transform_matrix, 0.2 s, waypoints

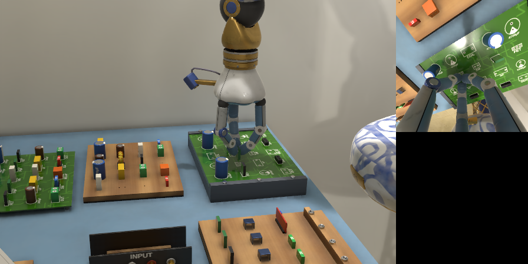R 430 -30 62, 0 4 -100, -83 -56 -2, 0, tips 0 -9 146, 6 4 146, -7 4 146. Base. Camera 604 848 455, -11 -92 -38, -99 11 1
matrix: 0.562 -0.827 0.003 0.430 -0.827 -0.561 0.040 -0.030 -0.032 -0.025 -0.999 0.062; gripper: 0.000; thumb: 0.000 -0.009 0.146; index: 0.006 0.004 0.146; middle: -0.007 0.004 0.146
base: 0.000 0.000 0.000

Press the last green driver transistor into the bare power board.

matrix: 0.562 -0.827 0.003 0.431 -0.826 -0.562 0.041 -0.031 -0.032 -0.026 -0.999 0.062; gripper: 0.003; thumb: 0.000 0.005 0.138; index: -0.010 -0.005 0.135; middle: 0.009 -0.008 0.134
